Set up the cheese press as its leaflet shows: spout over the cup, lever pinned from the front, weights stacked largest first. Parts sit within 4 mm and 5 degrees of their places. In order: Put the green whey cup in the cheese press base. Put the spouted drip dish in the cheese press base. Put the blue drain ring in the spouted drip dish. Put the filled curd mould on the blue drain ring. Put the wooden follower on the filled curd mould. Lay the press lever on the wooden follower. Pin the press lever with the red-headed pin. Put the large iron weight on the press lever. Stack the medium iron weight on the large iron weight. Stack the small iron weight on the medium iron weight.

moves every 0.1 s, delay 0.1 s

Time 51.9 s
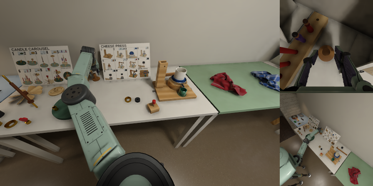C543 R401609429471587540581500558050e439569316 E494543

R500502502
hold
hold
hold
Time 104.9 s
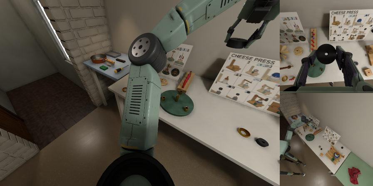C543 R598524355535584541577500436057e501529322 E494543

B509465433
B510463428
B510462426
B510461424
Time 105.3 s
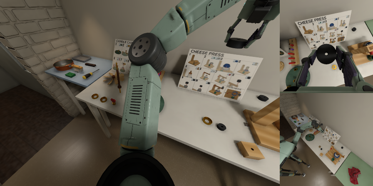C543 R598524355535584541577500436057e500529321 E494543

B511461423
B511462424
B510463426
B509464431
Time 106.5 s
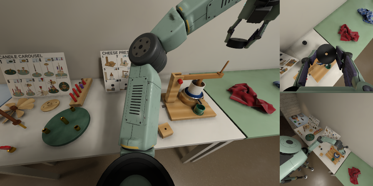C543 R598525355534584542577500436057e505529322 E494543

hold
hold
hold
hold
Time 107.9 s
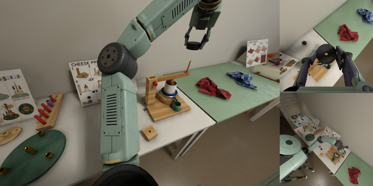C540 R563526375523584549591500458057e482530321 E480540

hold
hold
hold
R505502505
R510507512
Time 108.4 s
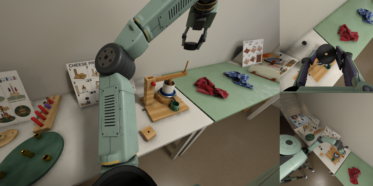C539 R562526376523584549591500459057e481530320 E479540

R516513519
R519517524501501500500
R517521520
R511522513
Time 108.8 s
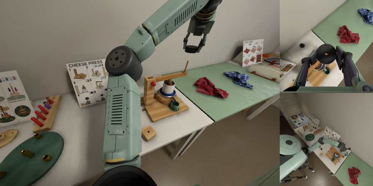C539 R569533385523584549591500458057e487532323 E479540

R505519505
R501514501
R500507499
hold
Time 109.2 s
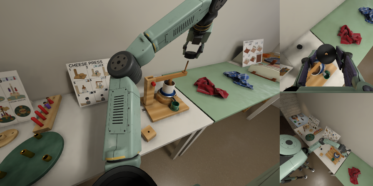C539 R571541387523584550591500458057e487537325 E479540

hold
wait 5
R499498500
R498498499
R498498499
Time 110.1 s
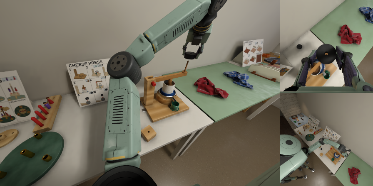C539 R571541387523584549591500458057e487537325 E479540

hold
hold
R501504499
R501508499
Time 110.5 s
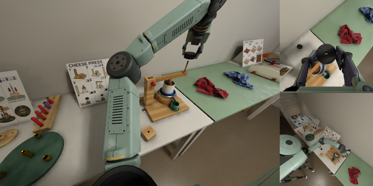C539 R571541387523584549591500458057e486537325 E479540

R500509499
R500508499
R500508499
R499509499
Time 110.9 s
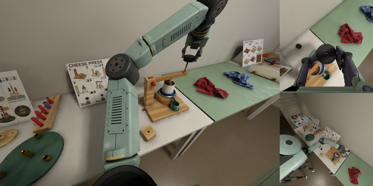C539 R571545387523584550591500458057e485539326 E479540

R499509500
R500511500
R500512499
R500513499e496510504
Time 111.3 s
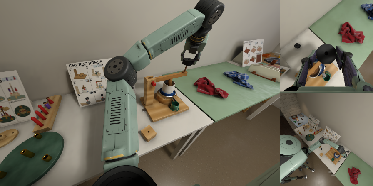C539 R571551387523584550591500458057e483541327 E479540

R499512500
R499512500
R499512499
R500512499
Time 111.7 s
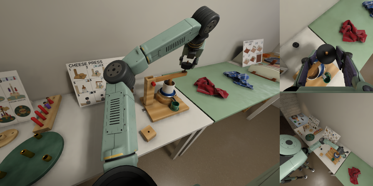C539 R571557387523584549591500458057e481545329 E479540

R500511500
R500509500
R500507499
R500505499
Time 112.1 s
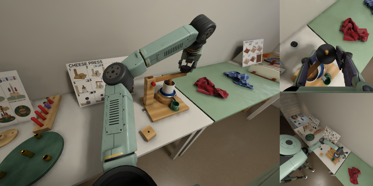C539 R571562387523584549591500458057e479548330 E479540

R499502500
hold
hold
R500499500
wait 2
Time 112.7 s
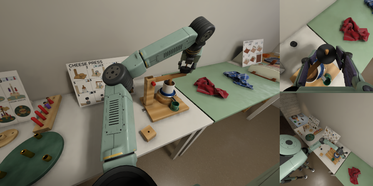C539 R571563387523584549591500458057e479548330 E479540

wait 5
R500499500500500500516
R500500500
hold
hold
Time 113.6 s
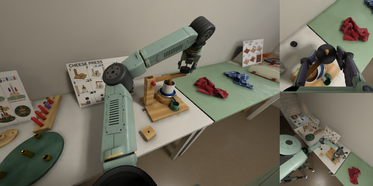C539 R571563387523584549591500458064e479548330 E479540

hold
hold
hold
R498496495
R494491488
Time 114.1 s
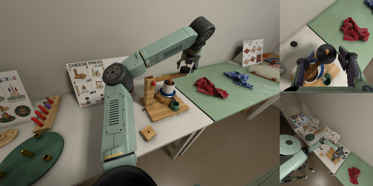C539 R571563387523584549591500458073e479548330 E479540

R490482481
R488473478
R483467488499500500500
R476463506498500501500
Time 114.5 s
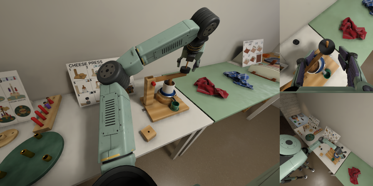C539 R567555380523584550591500458073e475544327 E479540

R468473524
R463491535498500501500
R461510541
R463520541499500501500e487518505
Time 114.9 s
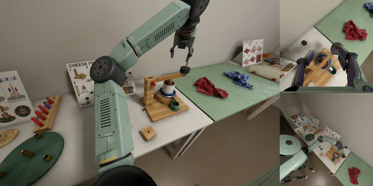C539 R554545388522585548591500458073e472541325 E479540

R466526539499500501500
R468530538499500501500
R469533536499500501500
R470535535498500501500
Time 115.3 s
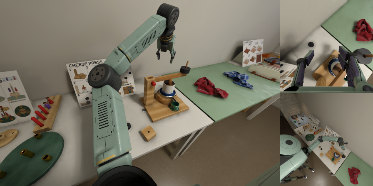C539 R539556405521587545590500457073e467549327 E479540

R472538534
R474541532499500501500
R476544530499499501500
R479546528
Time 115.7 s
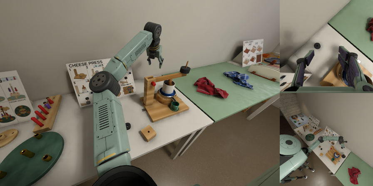C539 R527572420520588543590500457073e465557329 E479540

R482549525499500500500
R485550521499500501500
R490549516
R496543510500500500500
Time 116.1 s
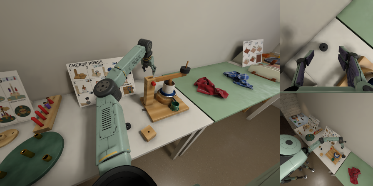C539 R519593431519589541591500457073e465567331 E479540

R498535507
R501523505
R501514503
R501505501
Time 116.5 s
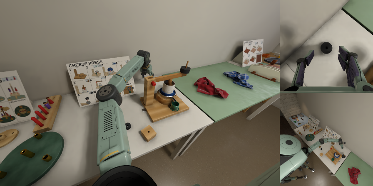C539 R517608435519589541590500457073e464575332 E479540

hold
hold
hold
R501506503
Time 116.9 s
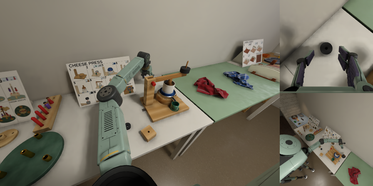C539 R518610435519589541591500457073e464575332 E479540

R503512506
R504517508
R504517508
R503514507
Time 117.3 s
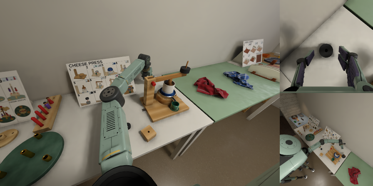C539 R519615438519589541590500457073e467577333 E479540

R503511505501500500465
R501507503
R500503501
hold
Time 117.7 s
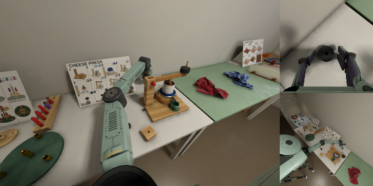C539 R520619439519589541591500457064e469579334 E479540

hold
hold
hold
hold
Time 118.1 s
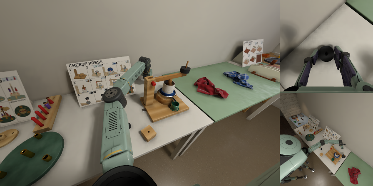C539 R520619439519589541591500457047e469579334 E479540

hold
R500489500
R501476499e505490502
R505459496e507482502
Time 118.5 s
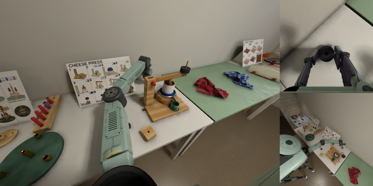C539 R520616439519589541591500457047e469579333 E479540

R509449492
R514445486
R518447482
R521449479
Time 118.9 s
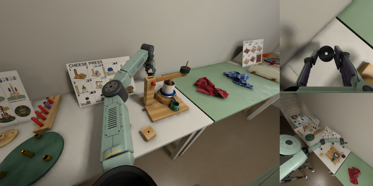C539 R524595435519589542591500457047e471569334 E479540

R524449476
R526451474
R527454473
R530454471
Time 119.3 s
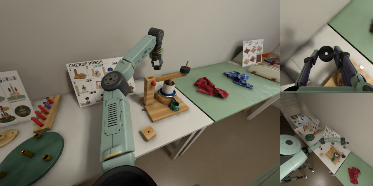C539 R535574424519589541591500458047e474558332 E479540

R530456470
R531458469
R531460469
R532460468499500500500e524479493
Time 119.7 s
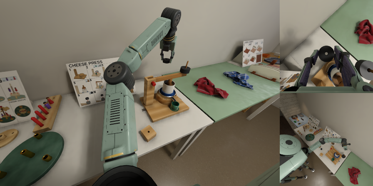C539 R548555411519589541591500458047e480547329 E479540

R533461467
R534466466
R535470465
R531484469
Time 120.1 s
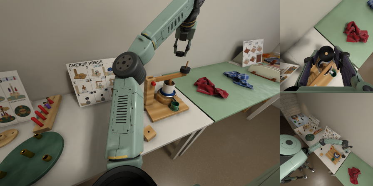C539 R563540396519589541591500458047e491537326 E479540

R525500475
R514513486
R504516495
R500510500
